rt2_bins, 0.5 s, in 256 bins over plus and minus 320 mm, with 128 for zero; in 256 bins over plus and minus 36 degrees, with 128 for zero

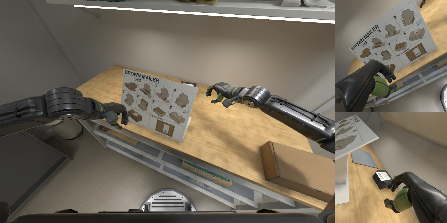R 568 -240 1019, 37 16 -91, 84 37 40, 29, tips 15 25 124, 23 69 125, 6 69 125, -10 40 66, -21 39 60. L 374 192 1037, -5 2 -100, -94 34 6, 11, tips 15 -34 125, 23 -60 125, 6 -60 125, -10 -40 66, -22 -39 59. Base. Head 0 48. Camera 101 0 1424, 67 0 -74, 0 -100 0

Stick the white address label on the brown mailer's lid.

0 155 138 112 155 105 142 172 128 128 128 128 128 128 128 128 128 128 128 128 128 128 128 128 128 128 128 128 128 227 128 128 128 128 128 128 128 128 128 128 128 128 128 128 128 128 128 128 128 128
